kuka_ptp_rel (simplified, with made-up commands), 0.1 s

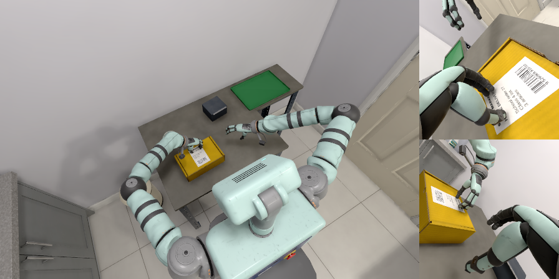R joints 85 88 -99 123 164 4 -79, 483 -197 955, 28 31 -91, 61 67 42, 70, tips 13 -3 105, 18 80 106, 4 81 105. L joints 89 38 -87 75 132 -51 -31, 544 6 892, 0 0 -100, -8 100 0, 37, tips 13 -14 104, 18 -64 105, 4 -64 106. Torso joints 237. Base. Camera 6 135 1852, 49 -20 -85, -47 -88 -7

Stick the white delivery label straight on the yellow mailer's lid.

R: PTP_REL {A1 -0.02, A2 -0.13, A3 0.02, A4 -0.19, A5 0.04, A6 -0.10, A7 0.05}
L: PTP_REL {A1 -0.30, A2 -0.39, A3 0.15, A4 -0.73, A5 0.12, A6 -0.19, A7 -0.41}
L: GRIP(36.8)
